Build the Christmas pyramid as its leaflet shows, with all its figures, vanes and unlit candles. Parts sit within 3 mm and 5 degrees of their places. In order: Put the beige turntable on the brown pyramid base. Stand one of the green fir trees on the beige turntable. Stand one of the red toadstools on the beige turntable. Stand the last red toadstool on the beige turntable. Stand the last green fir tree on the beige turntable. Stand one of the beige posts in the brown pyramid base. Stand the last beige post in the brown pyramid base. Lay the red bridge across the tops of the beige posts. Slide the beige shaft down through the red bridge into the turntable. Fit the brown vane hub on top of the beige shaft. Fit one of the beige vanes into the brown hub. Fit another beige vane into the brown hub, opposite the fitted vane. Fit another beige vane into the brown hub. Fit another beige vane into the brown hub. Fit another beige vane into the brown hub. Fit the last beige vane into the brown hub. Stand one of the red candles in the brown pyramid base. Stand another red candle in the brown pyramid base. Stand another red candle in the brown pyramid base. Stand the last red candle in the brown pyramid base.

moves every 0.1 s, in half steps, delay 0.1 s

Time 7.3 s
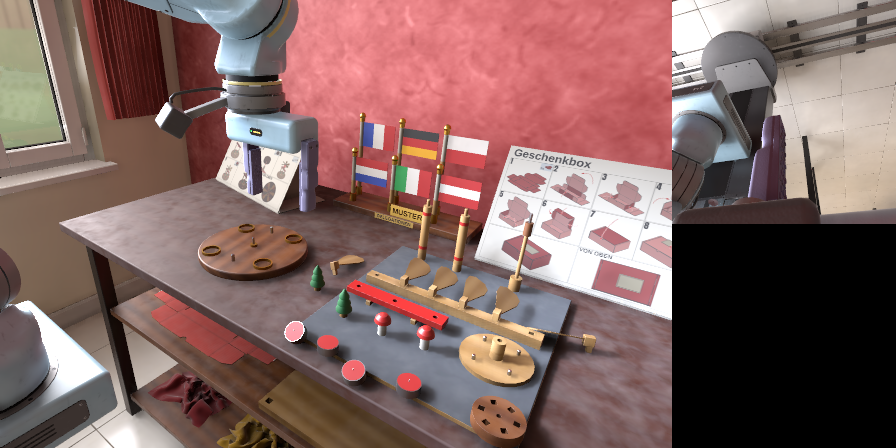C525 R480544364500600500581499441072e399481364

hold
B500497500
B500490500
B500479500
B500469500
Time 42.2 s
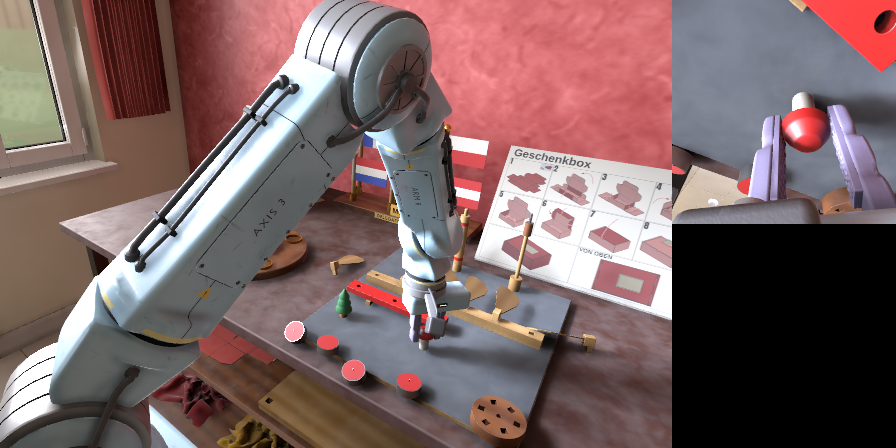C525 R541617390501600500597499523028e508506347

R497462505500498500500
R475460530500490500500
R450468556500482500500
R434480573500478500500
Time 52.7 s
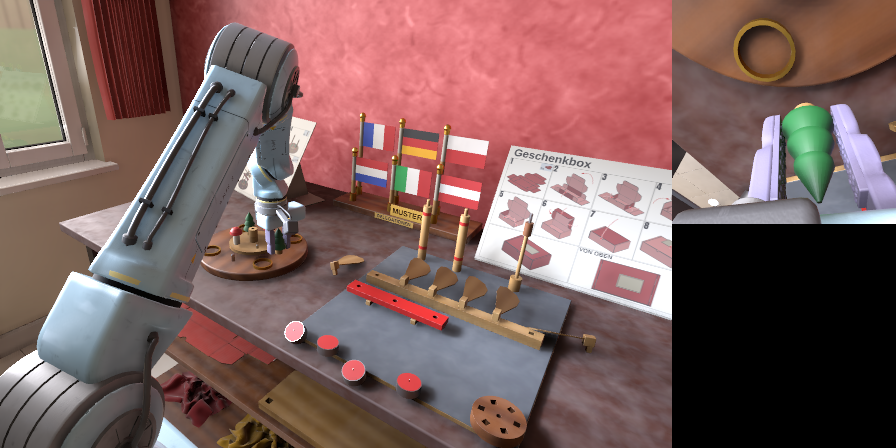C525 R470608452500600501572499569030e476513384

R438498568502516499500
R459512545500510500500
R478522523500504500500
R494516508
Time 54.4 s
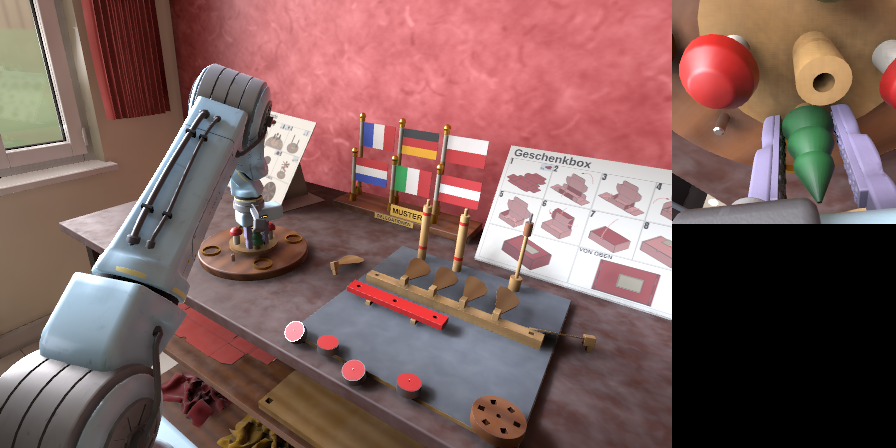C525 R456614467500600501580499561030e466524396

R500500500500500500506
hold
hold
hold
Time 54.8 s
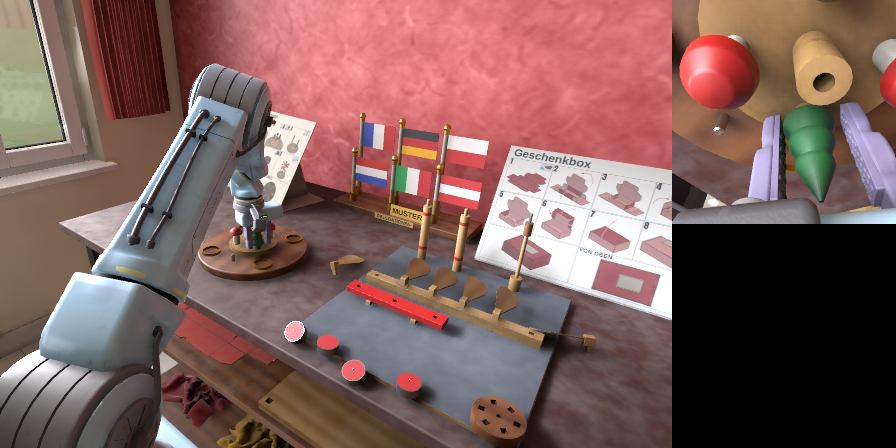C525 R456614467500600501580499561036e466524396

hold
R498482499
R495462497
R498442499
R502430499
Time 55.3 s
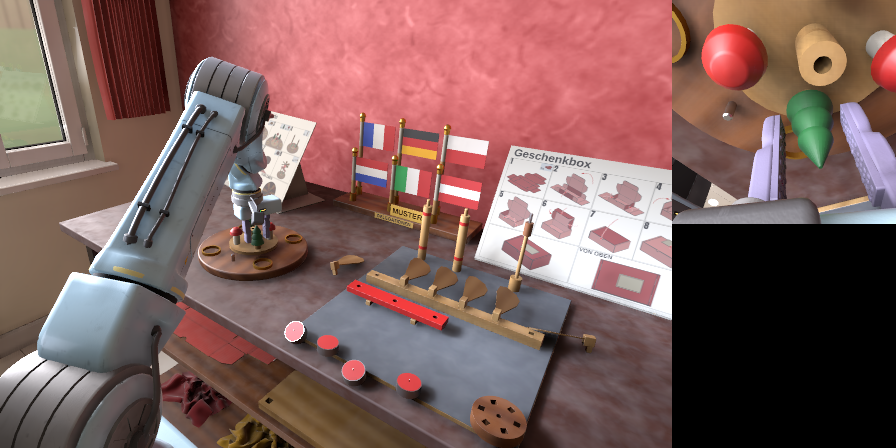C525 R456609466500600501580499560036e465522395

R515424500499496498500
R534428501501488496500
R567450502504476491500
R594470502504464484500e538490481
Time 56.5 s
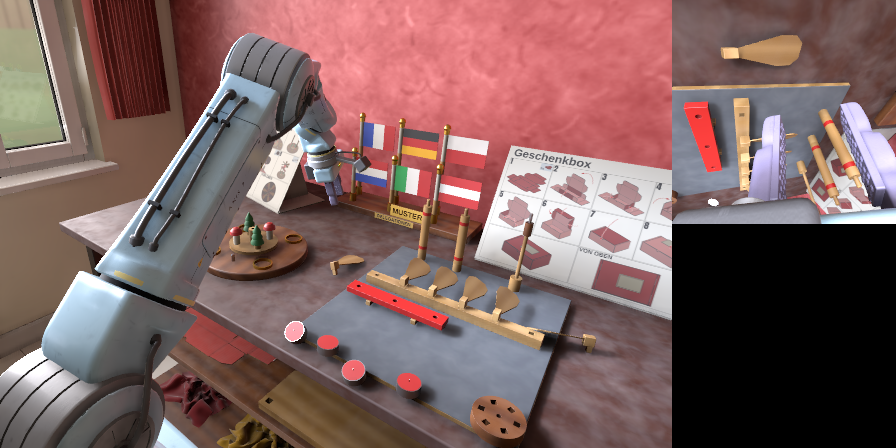C525 R508584466528595512521482596036e481514383

R607482503494462479500
R608482500493462477500
R606482501491464476500
R606480501491464476500
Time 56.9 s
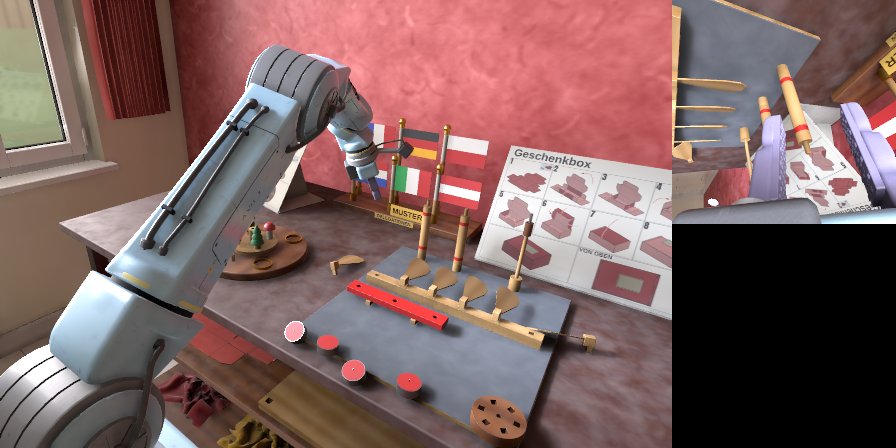C525 R532580467540590517489486598036e489517382

R603484504491464476500
R596486501490468478500
R567502502491478484500
R538518502497488490500
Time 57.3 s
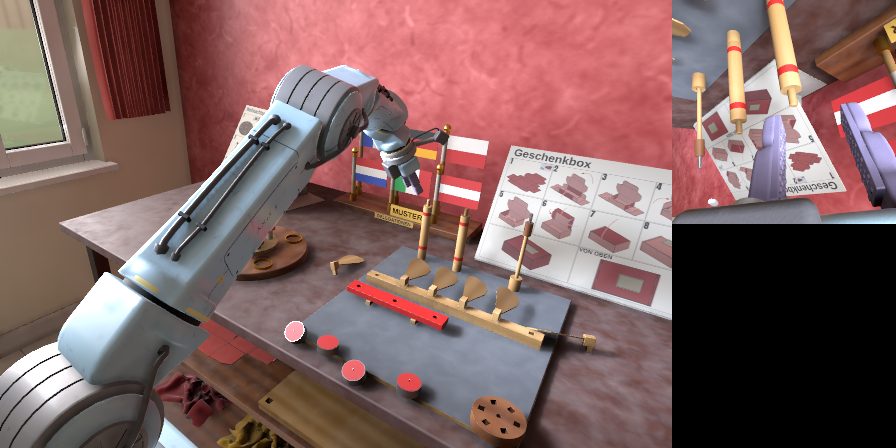C525 R554577466550584521464498593036e496523382

R513514501499494496500
hold
R500500500
hold
R500504500500500500497
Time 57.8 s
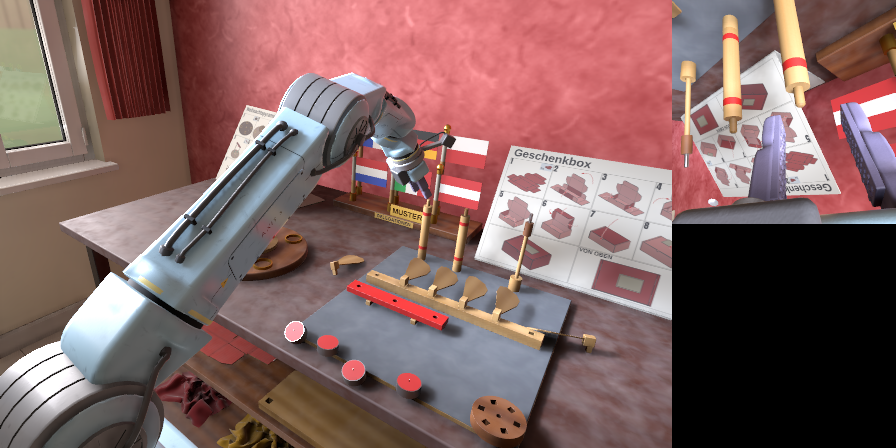C525 R557579467551583522460500592036e499525382

R507514502
R516526504501502498500
R518536505
R512538505500500500500
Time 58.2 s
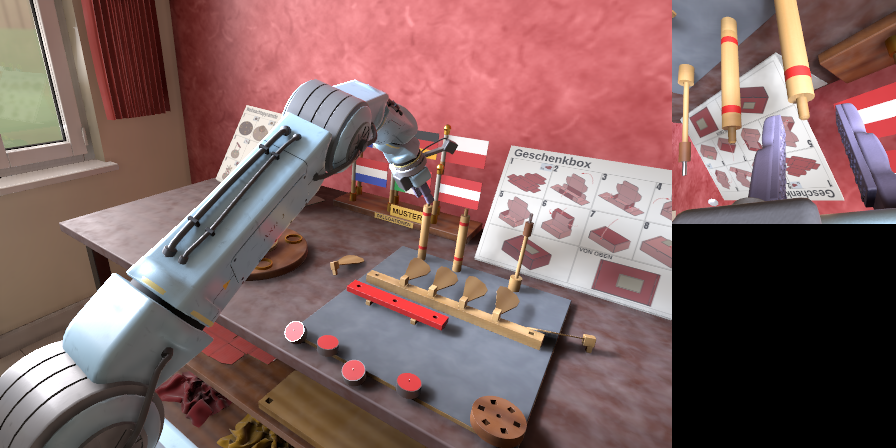C525 R559583467552583522461500592033e500527383

R510540505
R510540505
R506534507
R504528507
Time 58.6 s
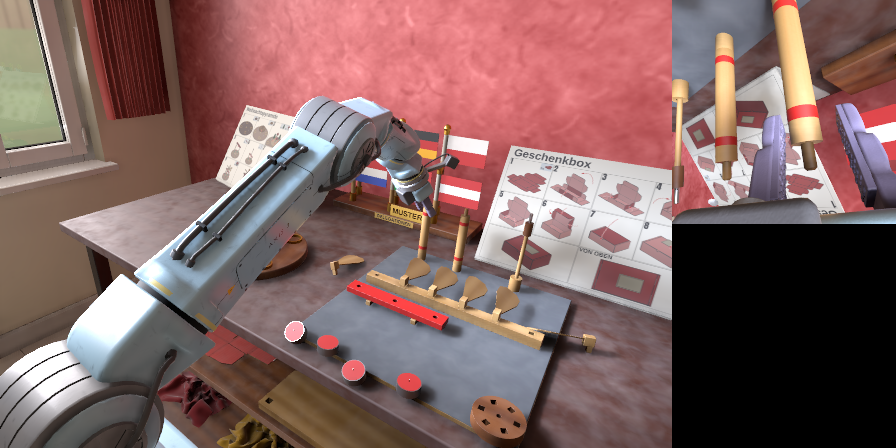C525 R562592468552583522461500592033e501533385

hold
R501504502
hold
hold
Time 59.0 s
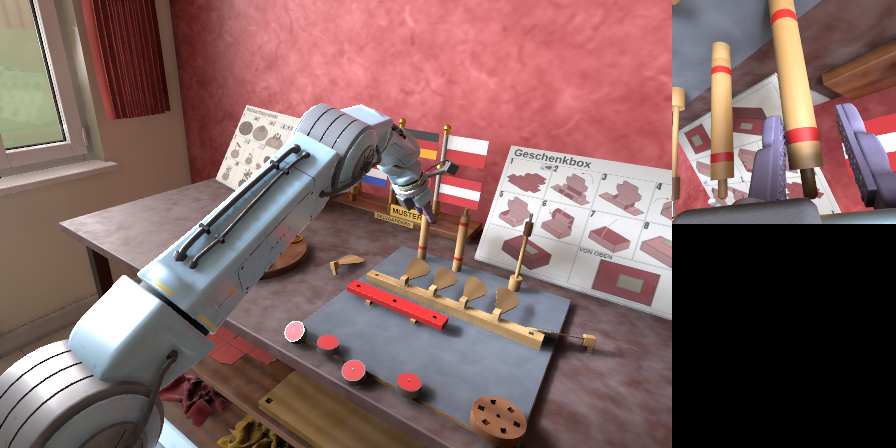C525 R562595469552583522461500592033e502535386

R500500500500500500467
hold
hold
hold
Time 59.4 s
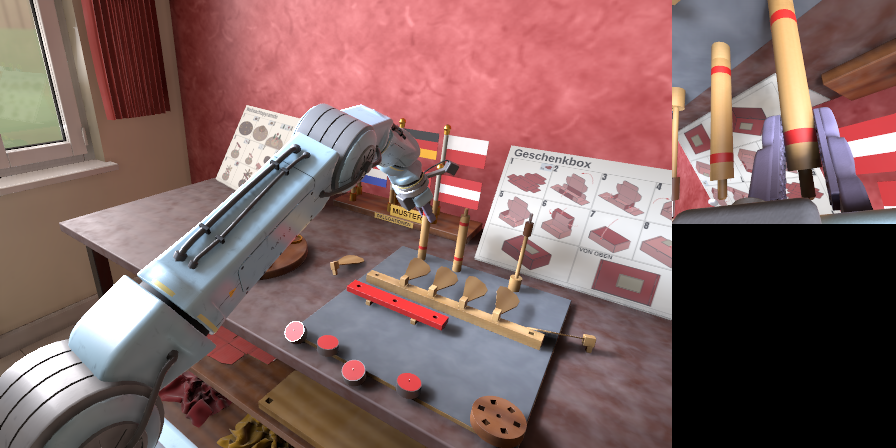C525 R562595469552583522461500592019e502535386

hold
hold
R500496500
R500482500
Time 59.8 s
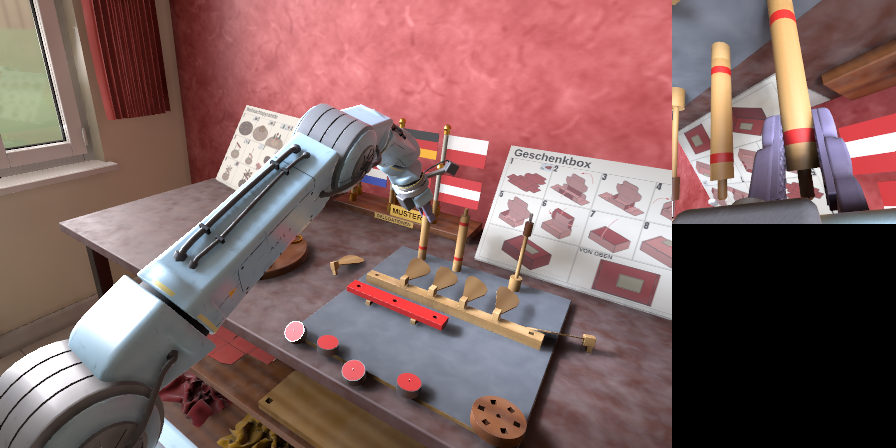C525 R562595469552583522461500592018e502535386

R500462500
R498446501
R490440503500498500500
R456454513500496500500e480474495
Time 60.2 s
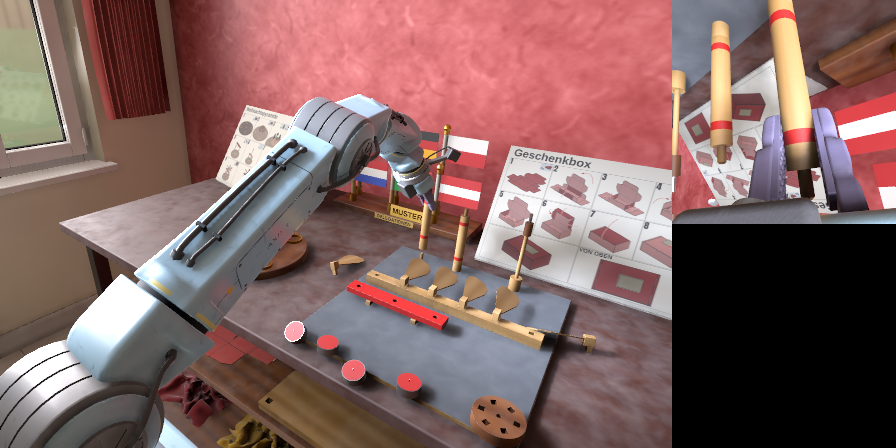C525 R562586469552583522461500592018e501533386

R417474522500494500500e467468501
R398492529500494500500
R394498528500494500500
R396502528500492500500
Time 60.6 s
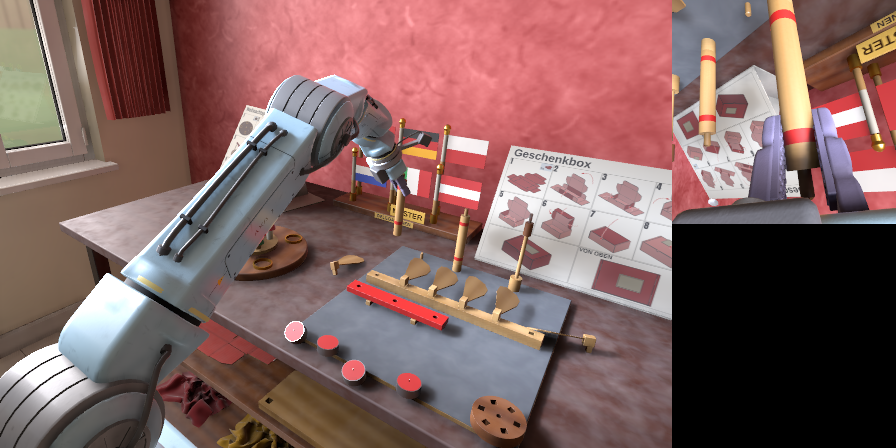C525 R544580475551583525456500590018e494526386

R394502528500492500500
R394502528500492500500
R394502530500492500500
R394502530501494502500
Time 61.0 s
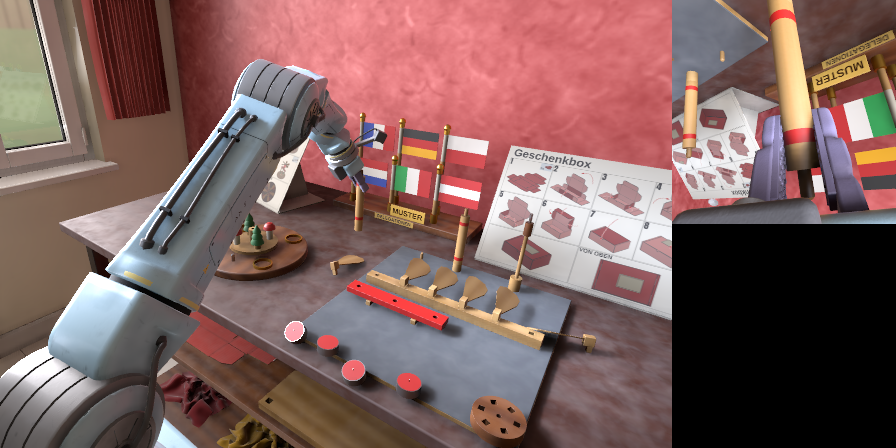C525 R520581481549582528451500587018e483522389

R394502528501494502500
R394502528500492500500
R394502528500492500500
R394504530500492500500e452512522
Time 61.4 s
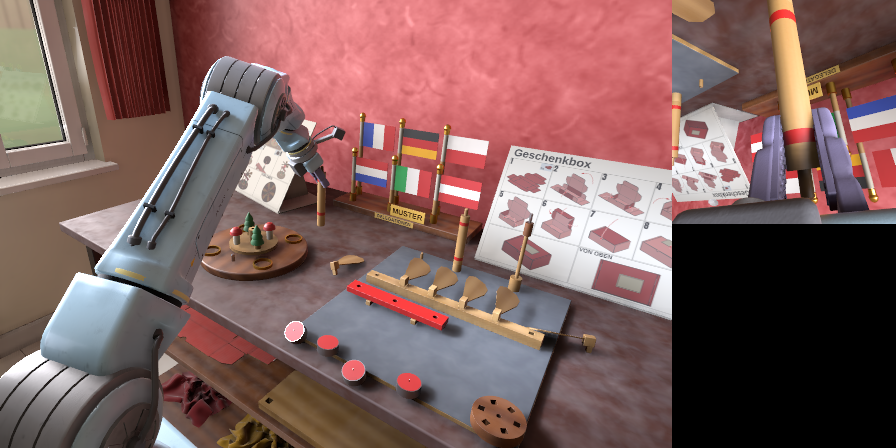C525 R497581488547583531446499584018e471521393

R394502530500492500500e452516522
R396502528500492500500e448518523
R401504526500492500500
R433516519
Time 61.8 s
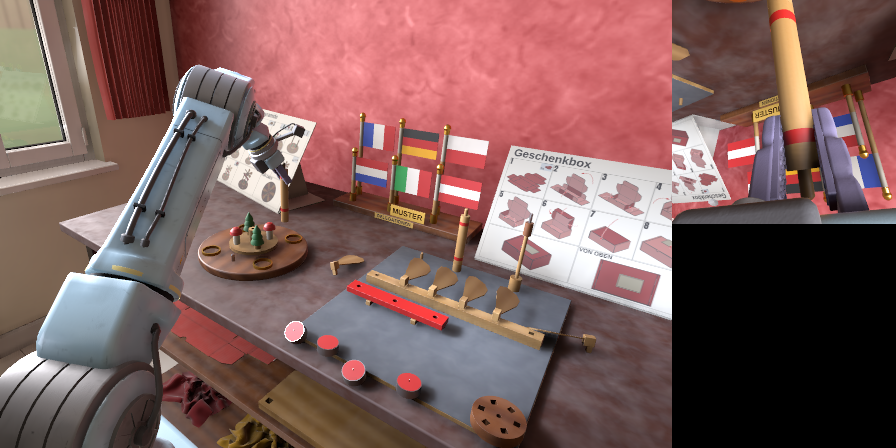C525 R473582495545583533441499581018e460525398

R465526510500498500500
R487520504
hold
hold
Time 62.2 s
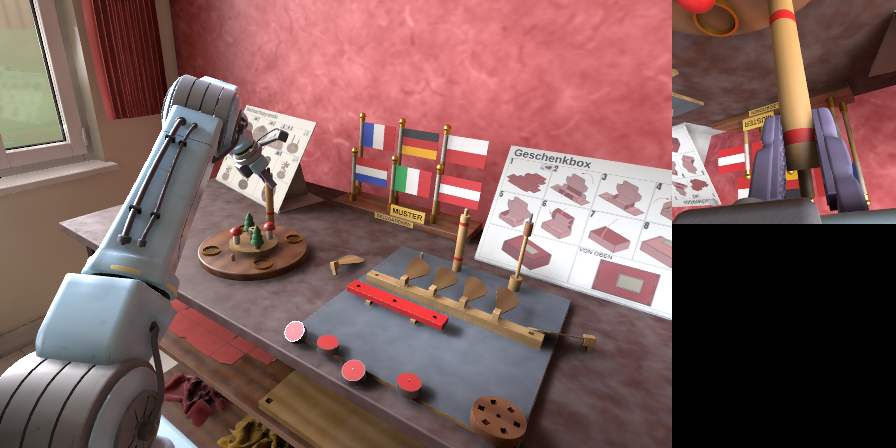C525 R466586497545583534440500580018e454528401

hold
R500500500
hold
R502504501
R502508501499500498500
R502510501
R500510500
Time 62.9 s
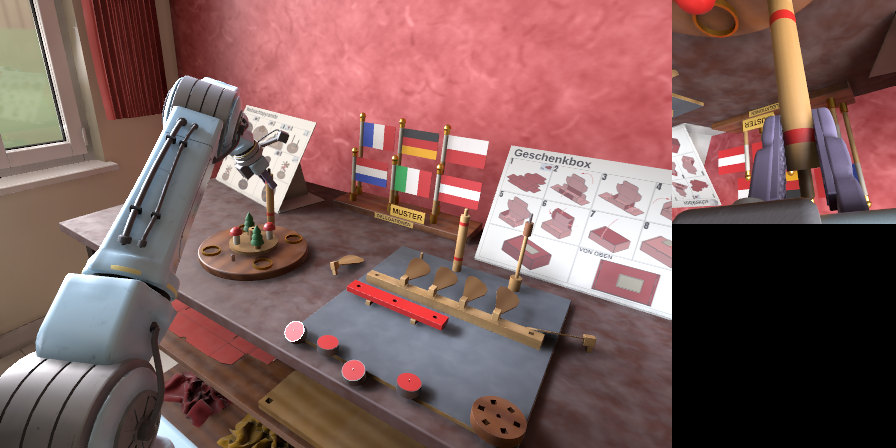C525 R466587497545583534440500580018e455529401

R500514500
R500518500
R500520500
R500516500
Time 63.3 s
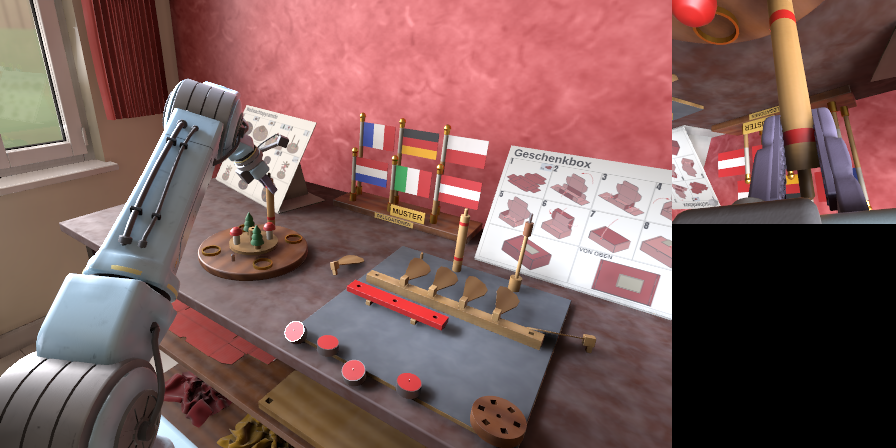C525 R466590497545583534440500580018e454530402

R500510500
hold
hold
R500500500498500501510
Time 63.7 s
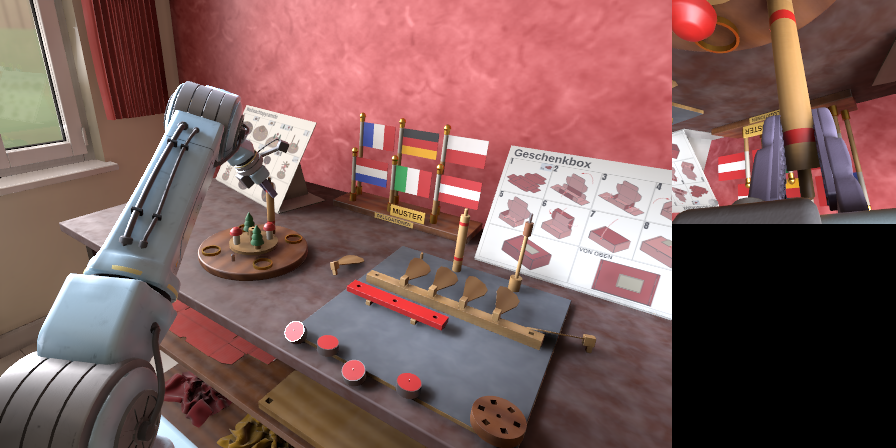C525 R466592497545582534440500580018e455531402

R500500500498500501507
hold
hold
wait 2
R501482498500500500509
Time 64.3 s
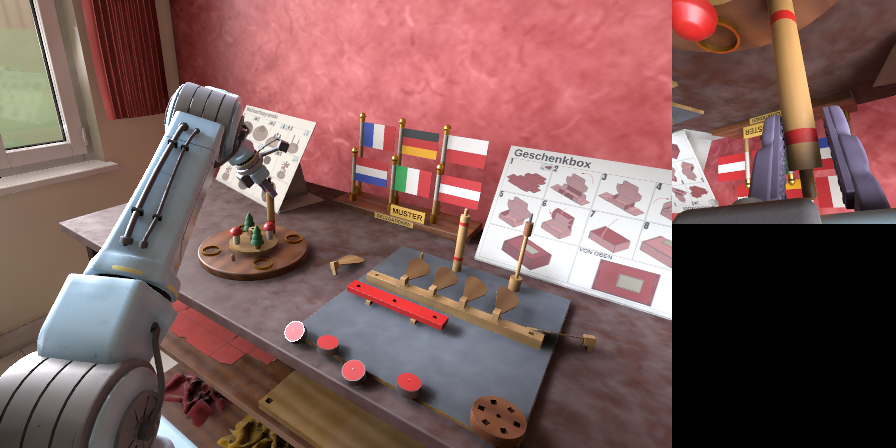C525 R466592497545583533440501580025e455531402

R503462497
R503440497
R504430499
R521430492500502500500
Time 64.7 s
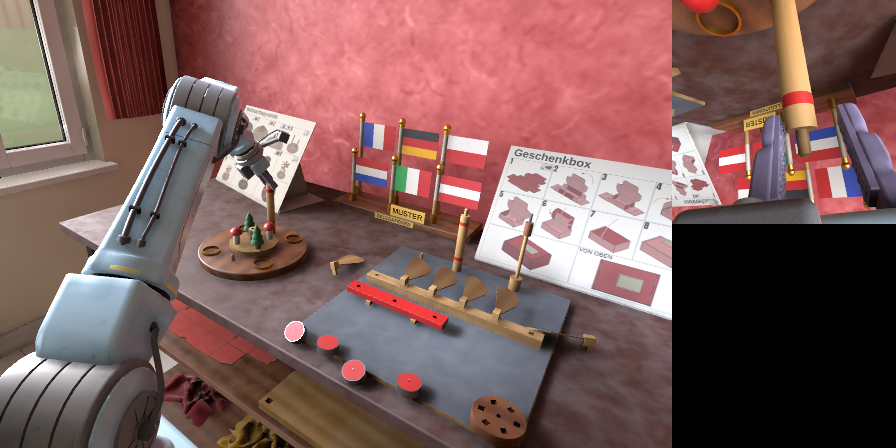C525 R467584497545583533440501580034e454528401

R543440483500506500500
R571466473501508502500
R592490465501510502500
R604504462498512501500
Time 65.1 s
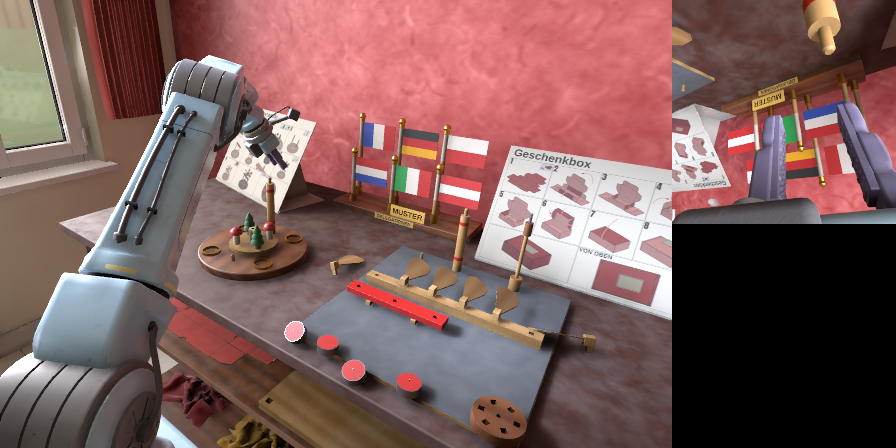C525 R476572493546583532443500582034e458522396

R602506462498510501500e557484475
R601504461500510500500e559486473
R603502460500512500500e552488472
R599504461501512502500
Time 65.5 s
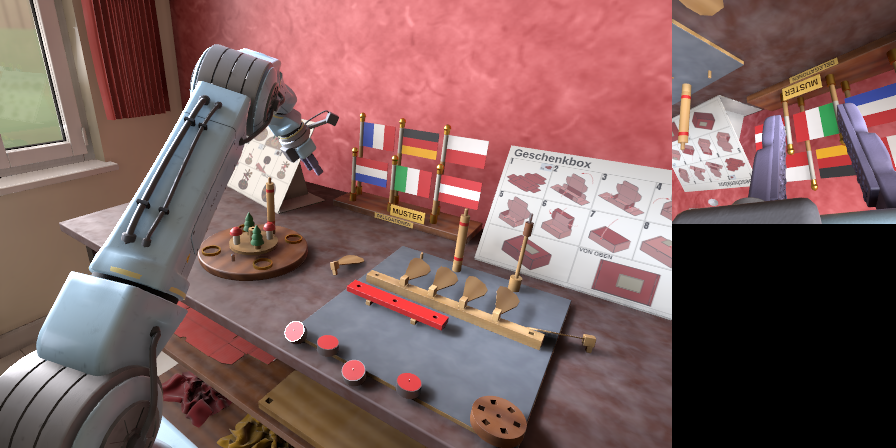C525 R499573484548583528450500586034e471517390

R602504462501512502500
R603502460500510500500
R600504463500510500500
R601504461500512500500
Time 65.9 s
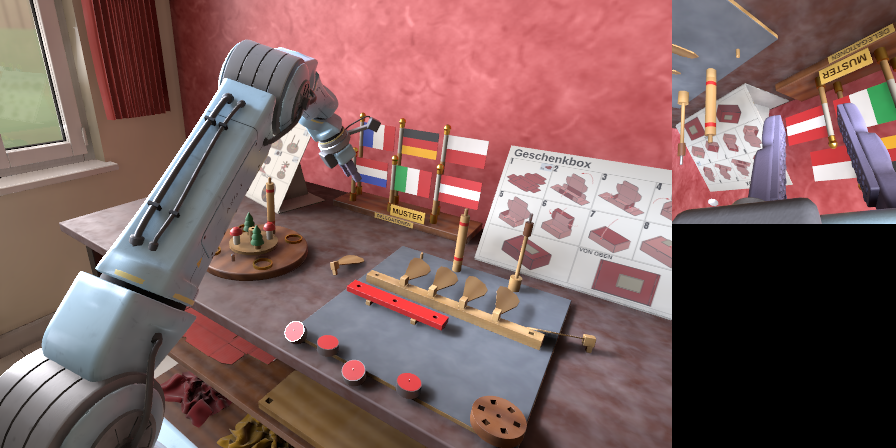C525 R521574475550584524457500590034e481516385

R604504462500512500500
R601502461499512498500
R601504461499510498500
R600504463500510500500
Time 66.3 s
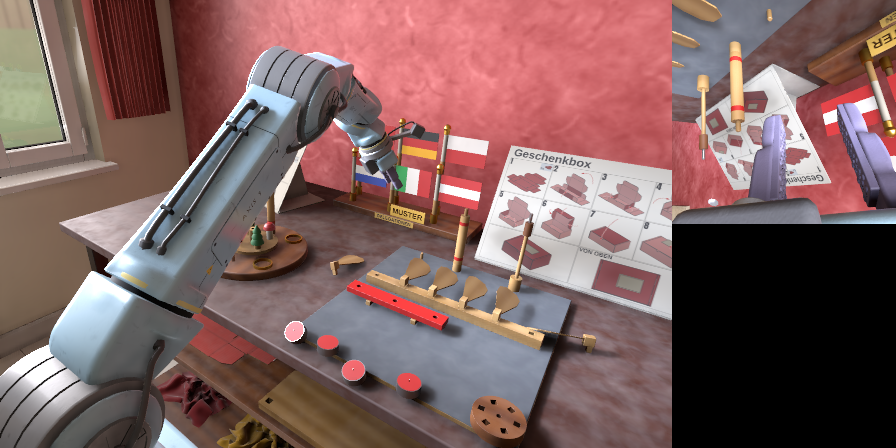C525 R543574466552583519466500594034e490518381

R602504462500512500500
R599504461499510498500
R589506464499510498500
R564516475
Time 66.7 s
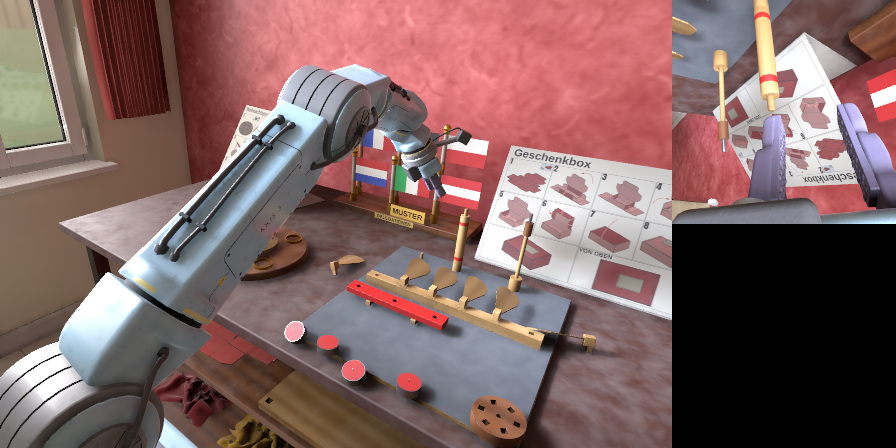C525 R565575457553583514473501596034e500523379

R534526488502504499500
R512518497
hold
R500500500
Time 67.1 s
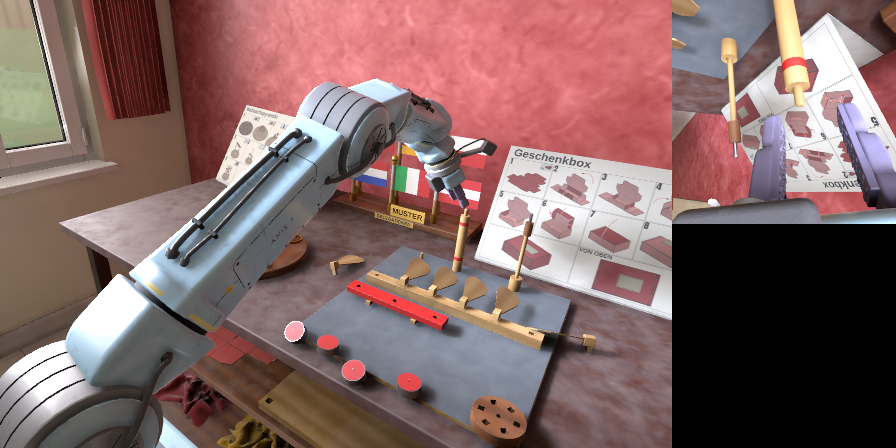C525 R575579454554583513477500597034e505527379

hold
R500502500
R506512500
R515526502
R517536501
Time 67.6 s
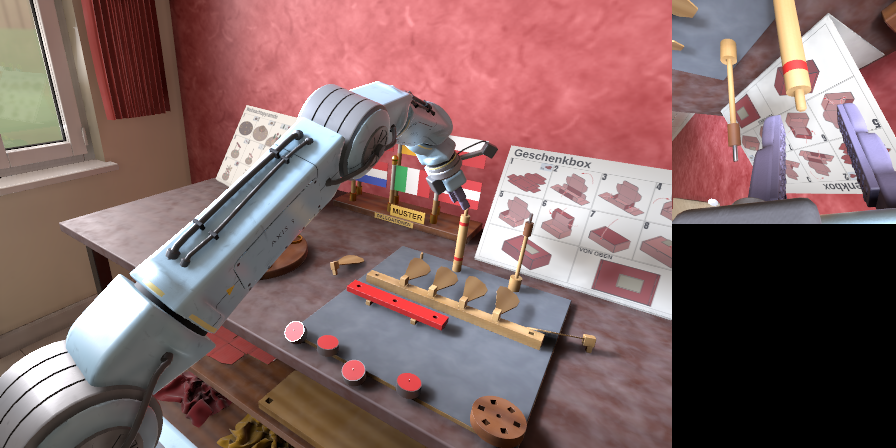C525 R576581454554583513477500597034e505528379

R513540502
R511540503
R510542505499500498500
R508536506e512524505
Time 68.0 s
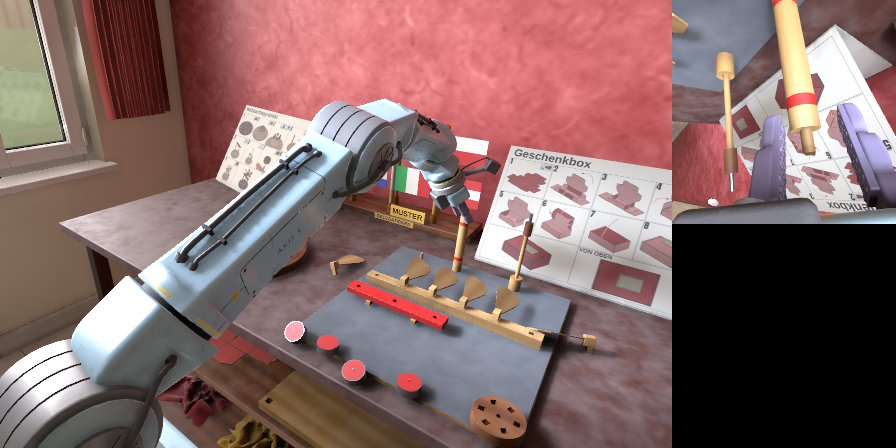C525 R579590454554583513477500597034e508533381

R504526507
R503514503
hold
hold
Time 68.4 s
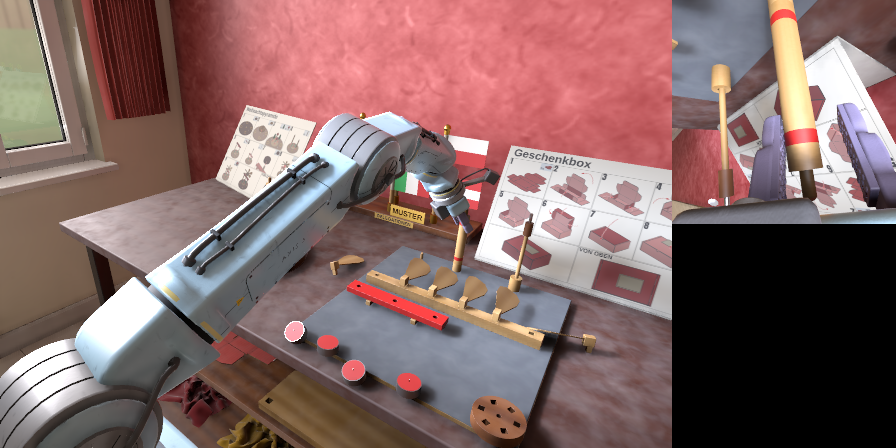C525 R580595455555583513477500597034e509537382

hold
R500500500500500500466
hold
hold
hold
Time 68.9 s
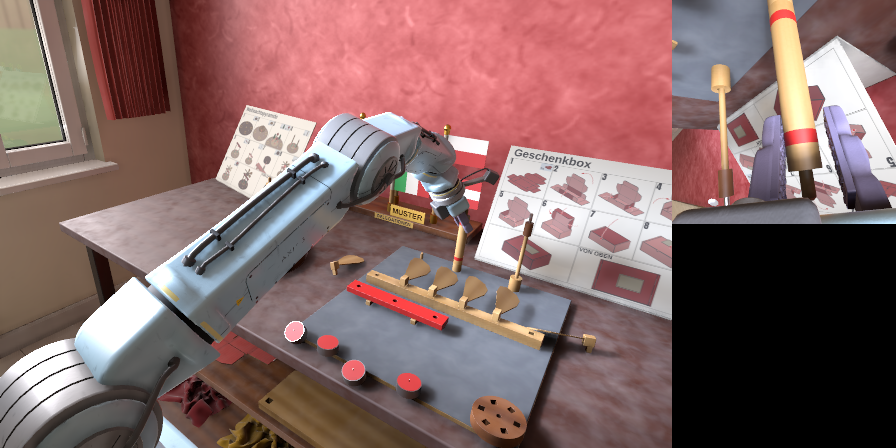C525 R580595455555583513477500597020e509537382

hold
hold
R500490500
R500472500
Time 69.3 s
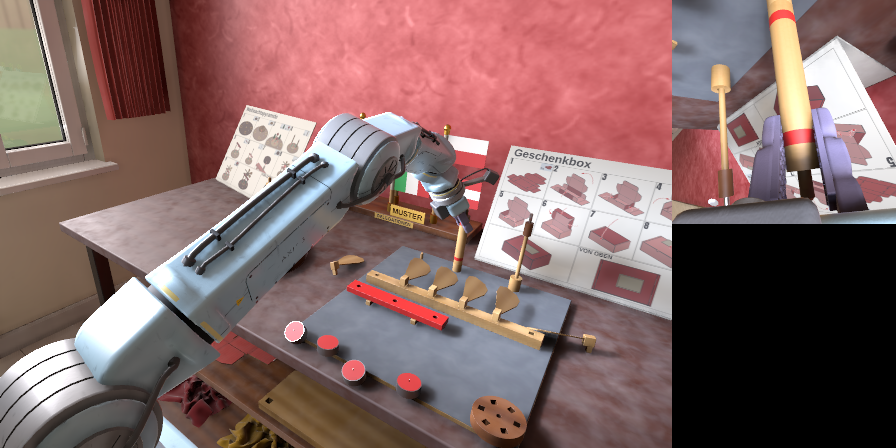C525 R580595455555583513477500597018e509537382

R500454500
R500442500
R477448500
R437464499500498500500
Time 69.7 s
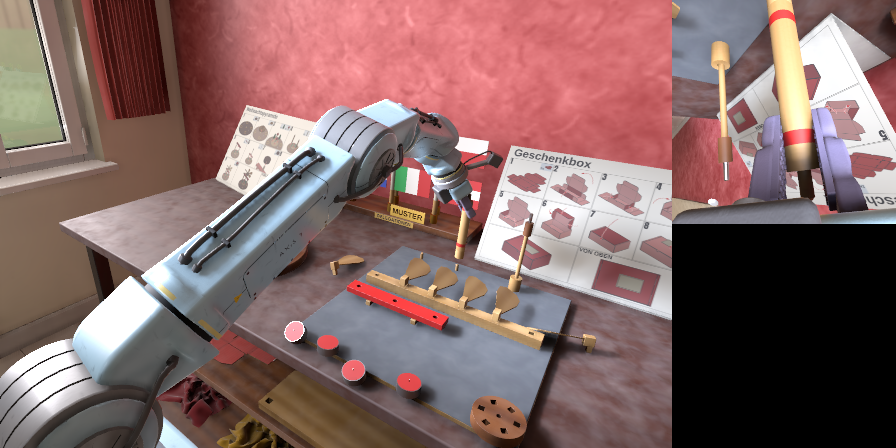C525 R580584455555582513477500597018e508535381

R408478499
R398492498
R396502501
R396502499
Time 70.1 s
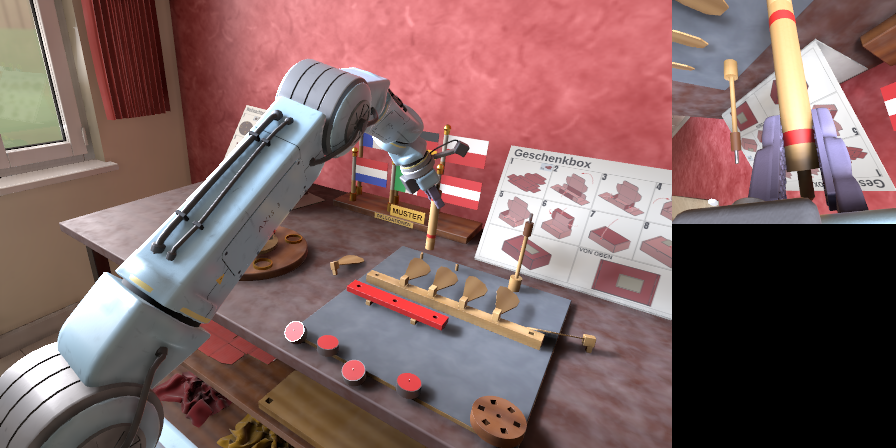C525 R559581456555582513476500597018e499521378

R396500499501498502500
R394500499
R394500499
R394502499e453474497
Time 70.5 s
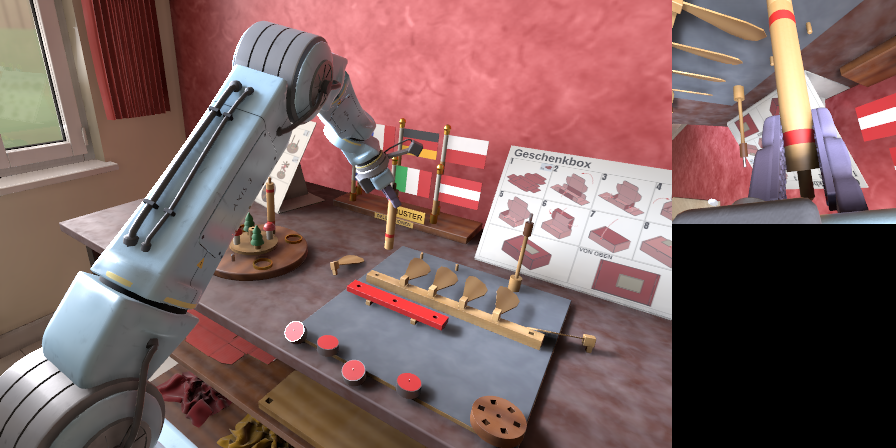C525 R536581456554583515475500597018e487511376

R394502501498498501500e456478498
R396502501e454480501
R392500500500498500500e451482502
R394500499
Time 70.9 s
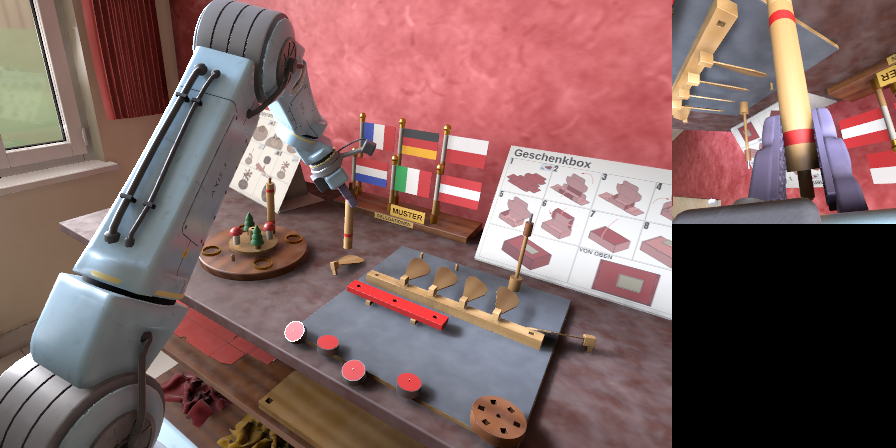C525 R512581456554583515474500597018e477505376

R392500500
R394502501
R394502501500498500500
R394502499
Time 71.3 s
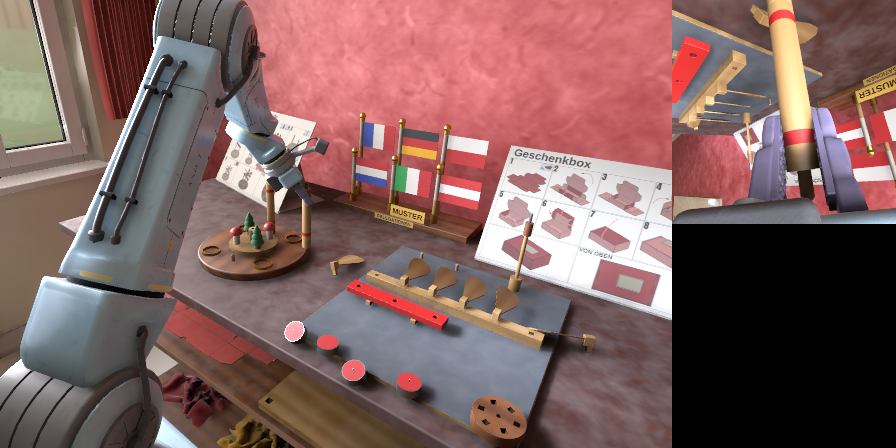C525 R489582456554583515473500596018e466502377

R392502500
R394502501500498500500
R396502501
R398502498
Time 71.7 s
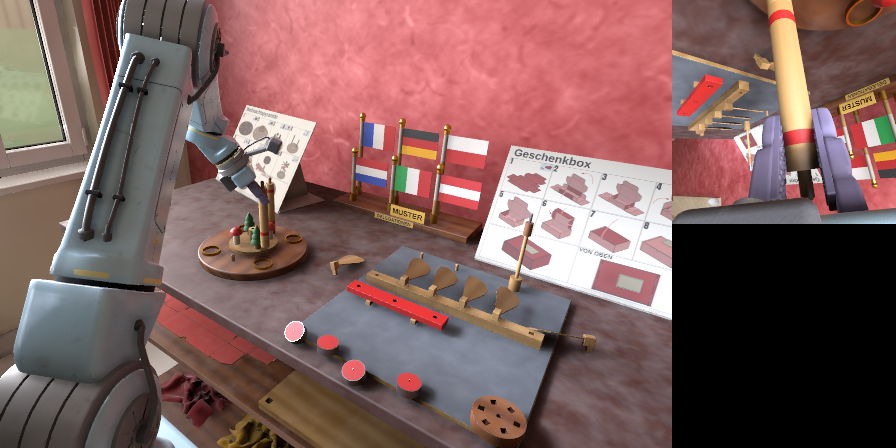C525 R465582457554582517471500596018e455502379

R416510499
R450522500
R480522502
R494512502
